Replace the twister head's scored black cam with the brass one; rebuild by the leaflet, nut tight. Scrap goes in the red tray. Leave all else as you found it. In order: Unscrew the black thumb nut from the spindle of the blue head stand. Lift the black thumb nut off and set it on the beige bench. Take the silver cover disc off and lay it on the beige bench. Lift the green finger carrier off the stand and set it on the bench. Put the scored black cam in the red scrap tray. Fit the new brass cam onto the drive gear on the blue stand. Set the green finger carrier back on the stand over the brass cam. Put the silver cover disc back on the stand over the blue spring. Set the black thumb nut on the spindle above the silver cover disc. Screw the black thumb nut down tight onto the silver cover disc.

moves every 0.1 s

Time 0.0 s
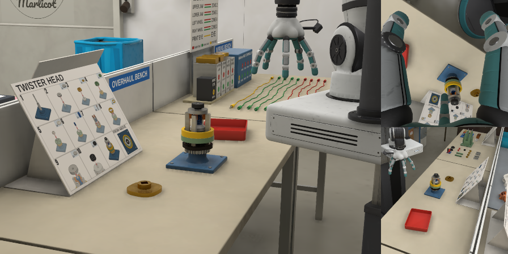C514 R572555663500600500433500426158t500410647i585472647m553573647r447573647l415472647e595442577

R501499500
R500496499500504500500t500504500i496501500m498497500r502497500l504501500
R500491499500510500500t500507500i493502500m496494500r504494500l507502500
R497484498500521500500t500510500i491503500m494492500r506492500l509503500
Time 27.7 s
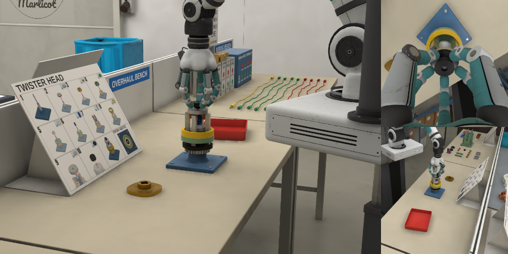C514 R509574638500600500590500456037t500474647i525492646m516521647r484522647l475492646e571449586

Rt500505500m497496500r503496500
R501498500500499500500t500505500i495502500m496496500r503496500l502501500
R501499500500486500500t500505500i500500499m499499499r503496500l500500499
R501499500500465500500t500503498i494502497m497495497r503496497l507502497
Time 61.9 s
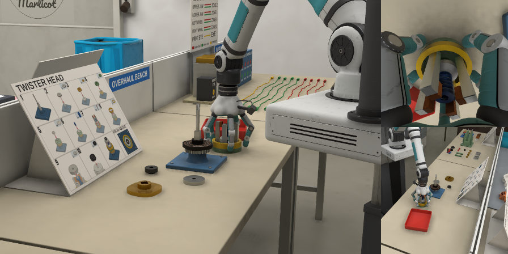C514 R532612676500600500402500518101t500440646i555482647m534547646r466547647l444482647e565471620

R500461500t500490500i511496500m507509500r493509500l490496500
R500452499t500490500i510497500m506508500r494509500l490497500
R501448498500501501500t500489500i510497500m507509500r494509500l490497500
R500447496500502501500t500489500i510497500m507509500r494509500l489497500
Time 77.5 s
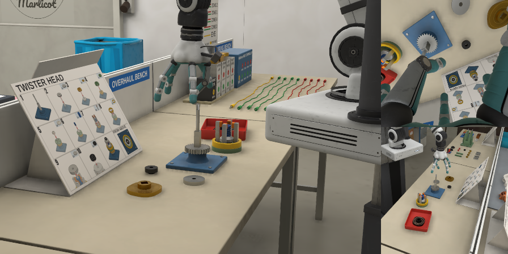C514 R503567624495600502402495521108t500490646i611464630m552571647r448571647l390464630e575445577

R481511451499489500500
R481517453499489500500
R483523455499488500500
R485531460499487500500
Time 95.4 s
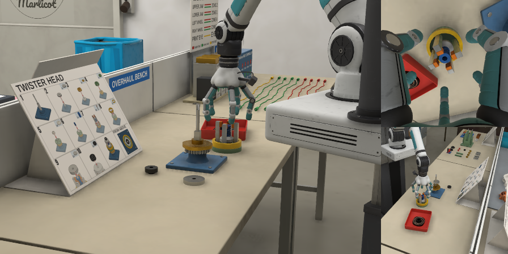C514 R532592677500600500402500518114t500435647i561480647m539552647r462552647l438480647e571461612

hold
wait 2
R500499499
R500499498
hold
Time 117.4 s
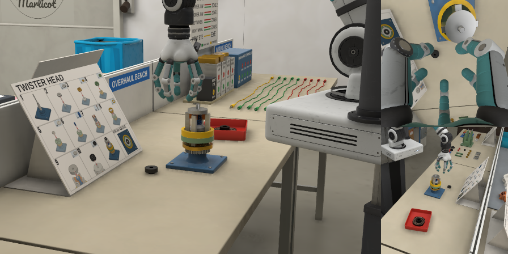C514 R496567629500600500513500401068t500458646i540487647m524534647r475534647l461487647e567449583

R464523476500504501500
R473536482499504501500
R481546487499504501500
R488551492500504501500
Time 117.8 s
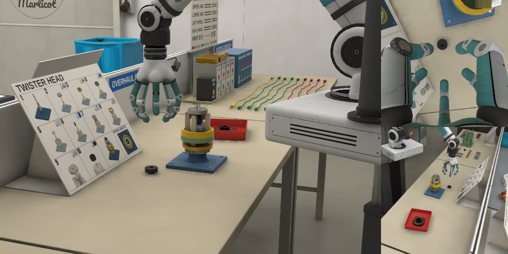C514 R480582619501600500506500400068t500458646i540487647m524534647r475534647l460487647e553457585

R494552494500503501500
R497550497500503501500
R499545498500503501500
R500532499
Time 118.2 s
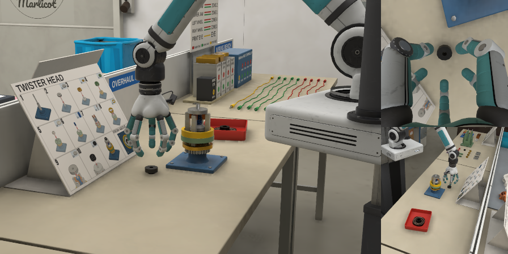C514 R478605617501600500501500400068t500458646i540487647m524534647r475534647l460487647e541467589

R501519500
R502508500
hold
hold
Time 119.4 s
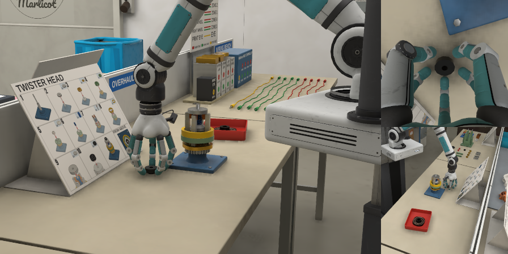C514 R478616617500600500500500400052t500466646i532490647m520528647r480527647l468490647e536473591

Rt500505499i491503497m495493498r506492497l509503497
Rt500499500i499500500m500499500r501499500l501500500
R501499500t500500501m501501501r499502501l498499501
Rt500500501i501499501m501501501r499501501l499500501
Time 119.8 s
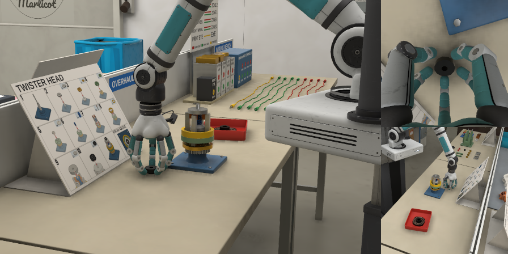C514 R478616617500600500500500400048t500466647i530490646m519526646r482525647l471490646e536473591

Rt500504500i496501500m498497500r502497500l504501500
Rt500505500m497496500r503496500
Rt500505500i496502500r503496500l504502500
Rt500505500i496501500m497497500r503496500l504502500
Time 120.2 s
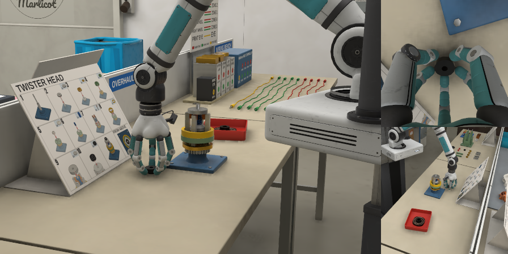C514 R478616617500600500500500400039t500472647i525492646m516522646r485521647l475492646e536474591

Rt500505500i496501500m497496500r503496500l504502500
Rt500505500i496501500r503496500l504501500
Rt500505500i496502500m497496500r503496500l505501500
Rt500501499i499501499m499499499r501499499l501500499
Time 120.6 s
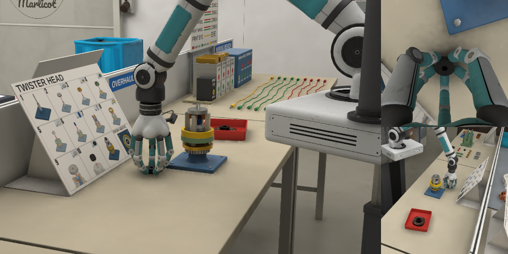C514 R478616617500600500500500400032t500476647i523493647m515520647r487518647l478493647e536473591

Rt500510495i486505493m491488493r509488492l514505493
Rt500519489i474508483m483477483r516477482l526509483
Rt500525484i466511475m479471475r521471474l534511475
R501498500r520472476l532511476
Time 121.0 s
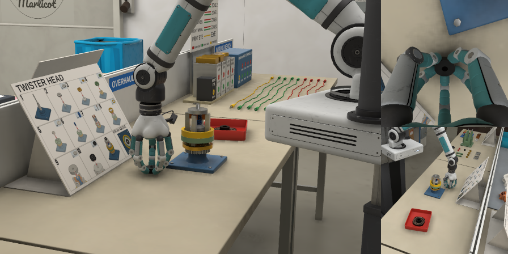C514 R478616617500600500500500400028t500478646i521493646m513519646r488517645l480493645e536474591

R501493500t500524485i467510476
R502487500l531512477
R502479500500497500500m481471476
R502470500500494500500
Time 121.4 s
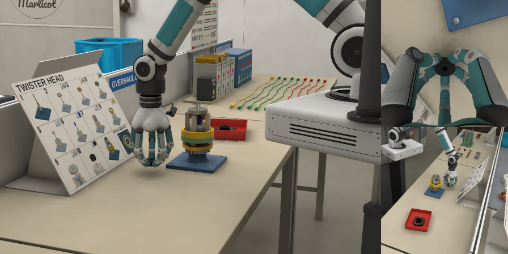C514 R478609617500600500503500400028t500478645i522493646m513519646r489517645l480493645e539470590

R503460501500491500500
R504453502500490500500
R506450503500489500500
R509450505500488500500
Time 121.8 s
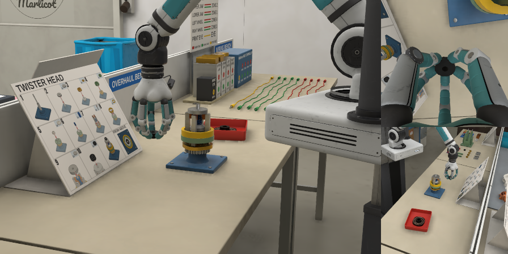C514 R479592618500600500516500401028t500478645i522493646m513519646r489517645l480493645e548460586

R513452508500487500500
R518454510500486499500
R525461515500486499500t500523486m482470476r518472477l530512478
R531470519500486500500
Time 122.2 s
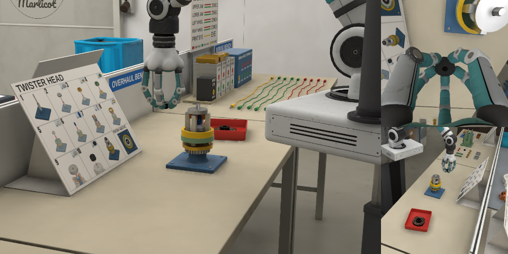C514 R488571624500600500539501408028t500478645i522493646m513519646r489517645l480493645e561452583

R537483523500487500500
R541494525500489499500
R539500524500490499500
R534502521500491500500
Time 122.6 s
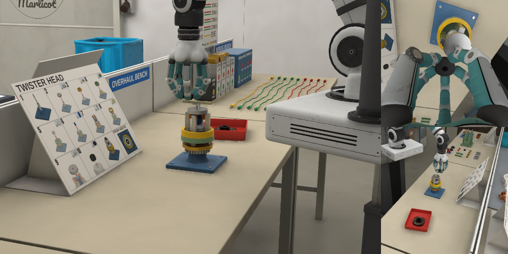C514 R504568634500600500554500416028t500478645i522493646m514519646r489517645l480493645e571448583

R524504514500494500500
R514504508500496499500
R506502503
R503500501
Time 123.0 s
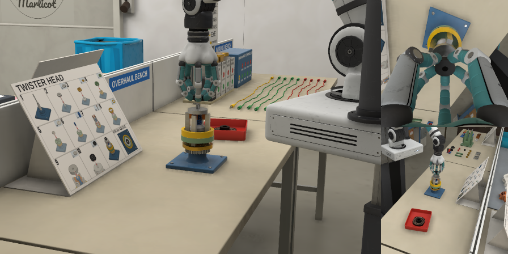C514 R509570638500600500558500419028t500478645i522493646m514519646r489517645l480493645e573448585

hold
hold
R501502499i467511476r517471477l530513478
R500505499
R500507500
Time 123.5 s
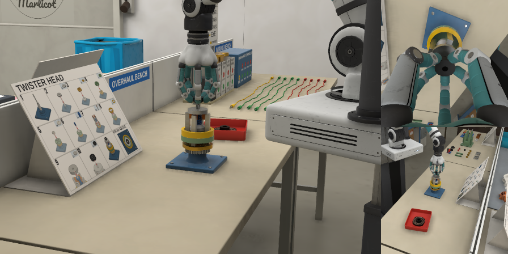C514 R509571637500600500558500419028t500478645i521493646m514519646r489517645l480494645e572448585

R501506500500500501500
R502505500
R502505500
hold
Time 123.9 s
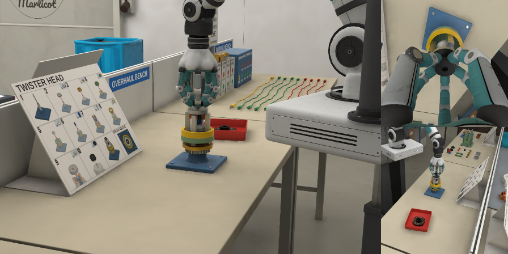C514 R509574637500600500558500419028t500478645i521493646m513519646r489517645l480494645e571449586

hold
hold
R502500501500504500500
R502500501500522500500
R502500500500541500500
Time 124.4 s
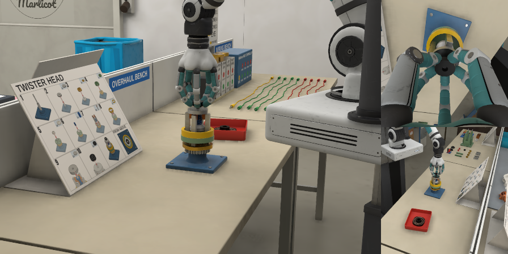C514 R509574637500600500546500411028t500478645i521493646m514519646r489517645l480494645e571449586

R502500500500550501500
R502500500500553501500
R502500500500553500500
R502500500500552500500
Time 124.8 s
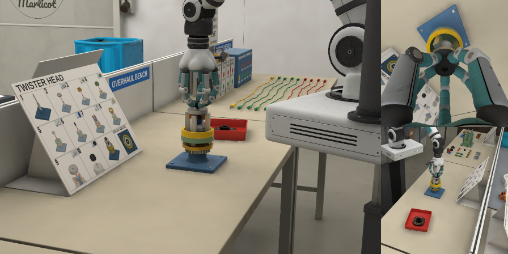C514 R509574638500600500471500404028t500478645i521493646m513519646r489517645l480494645e571449586

R502500500500552500500
R502500500500552501500
R502500499500552501500
R502499499500552500500
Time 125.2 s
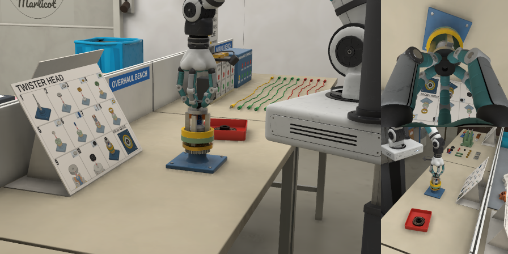C514 R509574638500600500412500453028t500478645i521493645m513519646r489517645l480494645e571449586

R502499499500552500500
R502499499500552500500
R501499499500552501500t501523486i467512476m482470475r516471477
R501499499500551501500
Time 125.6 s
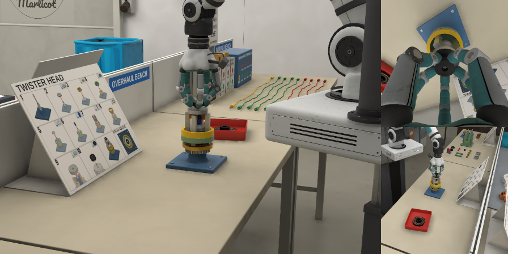C514 R509574638500600500404500530028t500478645i521493645m513519646r488517646l480494645e571449586

R501499499500551500500
R501499499500552500500
R501499499500552501500
R501499499500552501500
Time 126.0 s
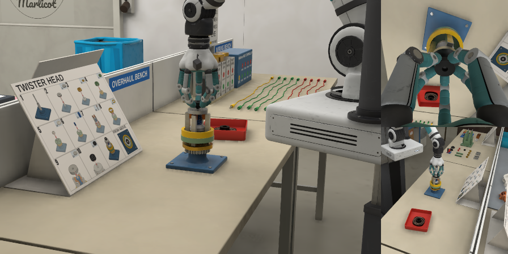C514 R509574638500600500445500583028t500478645i521493645m514519646r488517646l480494645e571449586

R500499499500552500500
R500499500500552500500
R500499500500552501500
R500499500500552501500
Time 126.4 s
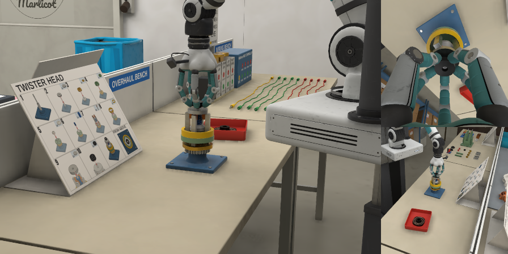C514 R509575638500600500530500595028t500478645i521493645m514519646r488517646l480494645e571449586

R500499500500552500500
R500499500500552500500
R500499500500552501500
R500499500500552501500
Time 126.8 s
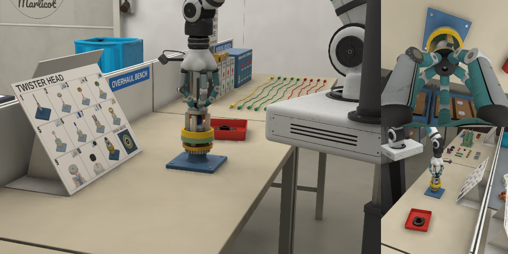C514 R509575637500600500584500555028t500478645i521493645m514519646r488517646l480494645e571449586

R501499501500551500500
R501499501500551500500
R501499501500552501500
R501499501500539501500
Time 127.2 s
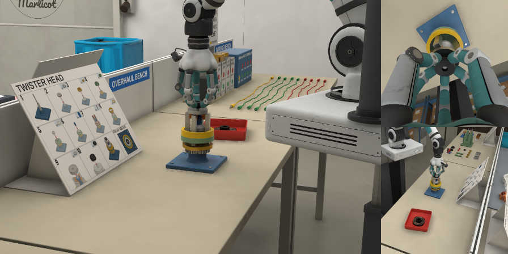C514 R509575637500600500595500470028t500478645i521493645m514519646r488517646l480494645e571449586

R501499501500517500500
hold
hold
Rt501517491i475509485m486477485r512478486l522510486
R501498501t500505498i492503497m496493497r504493497l507503497
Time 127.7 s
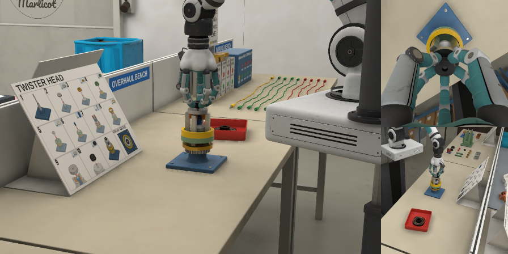C514 R509575637500600500590500456028t500478646i521493646m514519646r488517646l480494646e571449586

Rt500499500i500500501m500500501r500500501l500500501
R501498501500495500500i500500499m500500499r500500499l500500499
R502498500500477500500t500499499i500500499m500500499r500500499l500500499
R502499500500458501500i500500499m501500499r500500499l500500499
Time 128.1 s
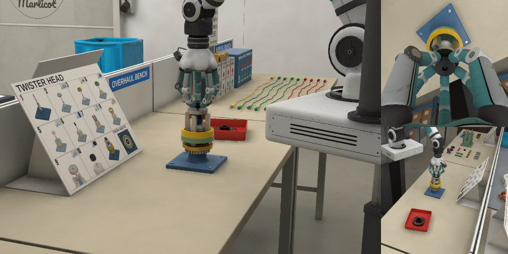C514 R509574638500600500598500478033t500476646i523493646m514521646r486519646l477492646e571449586

R501499500500449501500t500498499i502499499m502501499r499502499l498500499
R501499500500448500500t500498500
R502499500501448500500i502498499
R502499500500448500500i501499500
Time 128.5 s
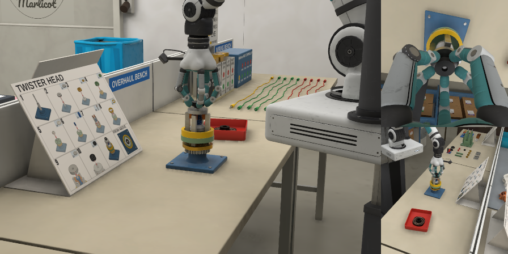C514 R509574638500600500584500554036t500474645i525492645m516522645r485521646l476492645e571449586

R501499500500449500500
R501499501500449500500t500499501i501500501m500501501r499502501l498499501
R502499500500448500500
R502499500500448500500r499501501
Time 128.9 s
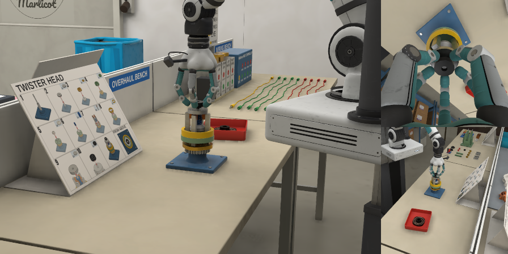C514 R509574638500600500531500595039t500473646i526491646m516523646r485522646l475492646e571449586

R501499500500448500500t500499500r499501500
R501499500500448500500t500499500l499500500
R501499500500449500500
R502499500500449500500
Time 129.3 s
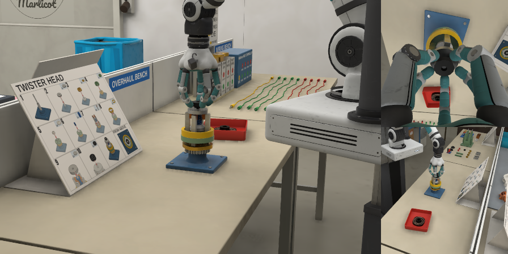C514 R509574638500600500446500584040t500472646i527491646m516523646r484523646l473491646e571449586

R502499500500448500500m501500500
R501500500500448500500
R501500500500448500500
R501499500500448500500
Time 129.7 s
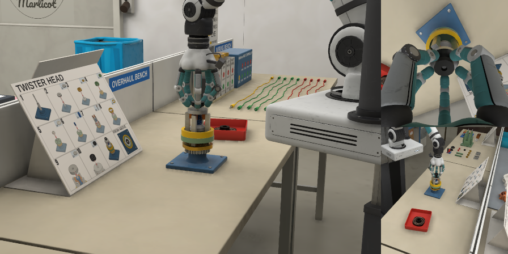C514 R509574638500600500402500521040t500472646i527491646m517523646r484523646l473491646e571449586

R502499500500449500500
R502499500501449500500
R502499500501448500500
R501499499500448500500
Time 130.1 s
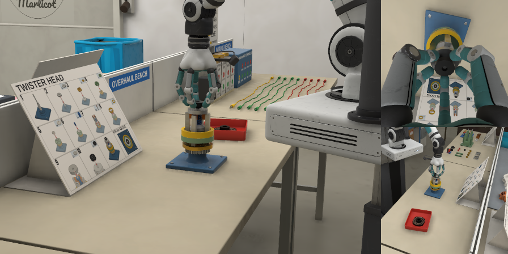C514 R509574638500600500416500446040t500472646i527491646m517523646r484523646l473491646e571449586

R501499500500449500500
R501499500500449500500
R501499500500448500500
R502499500500448500500
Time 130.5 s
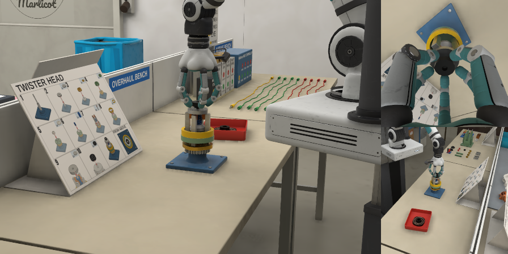C514 R509574638500600500479500402040t500472646i527491646m517523646r484523646l473491646e571449586

R502499500500448500500
R502499500500448500500
R501499500500449500500
R501499500500462500500
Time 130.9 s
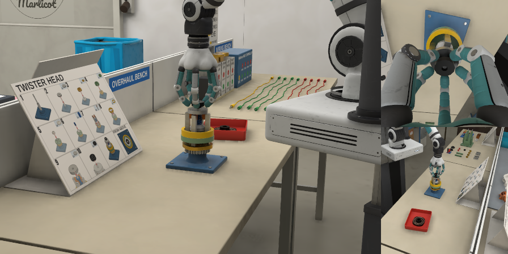C514 R509574638500600500552500415040t500472646i527491646m517523646r484523646l473491646e571449586

R501500500500483501500
hold
R502499500
Ri501500500
Rt500503500i497501500m498497500r501497500l503501500
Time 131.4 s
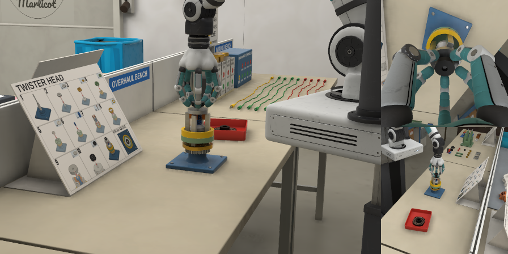C514 R509574638499600500559500419040t500472646i527492646m517523646r484523646l473491646e571449586

Rt500504500m497496500r502496500l504501500
Rt500504500i496501500
R501499500500501500500t500504500i496501500m497496500r503496500l504501500
R501499500500515500500t500502500i496501500m500500499l504501500
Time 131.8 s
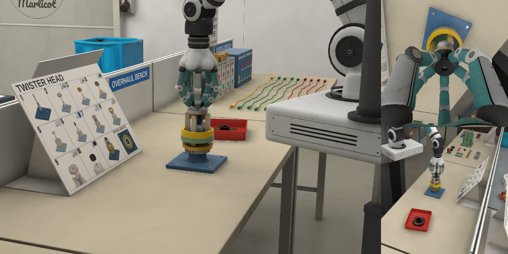C514 R509574638500600500556500417033t500476647i523493646m515520647r486519647l477493647e571449586

R501499500500535500500t500499500i496501500m500500499r500501500l504501500
R502500500500548500500t500503498i497501498m496496497r502496498l503501498
R502500500500551500500t500508496i491504495m491489495r506490495l509503495
R502499499500552500500t500513494i485506491m488485491r510485491l516504491
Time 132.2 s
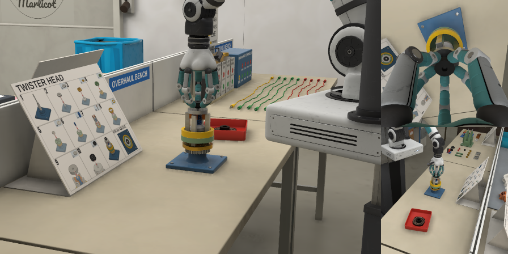C514 R509574638500600500488500401031t500477646i521493646m514519646r487519646l478493646e571449586

R501499499500552500500t500514494i484506491m488484491r510484490l517505491
R501499500500552500500m489485491r510485491
R501499500500552500500
R501499500500552500500m490485491
